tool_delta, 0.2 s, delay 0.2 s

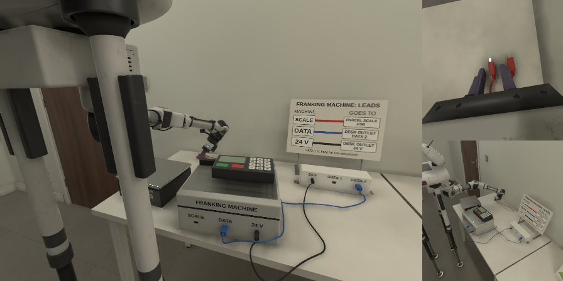R -71 440 1103, -55 82 14, 25 0 97, 32. Base. Camera 455, -1 30 96, 100 2 0

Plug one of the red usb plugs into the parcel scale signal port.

R499500501500500500468 B500500500
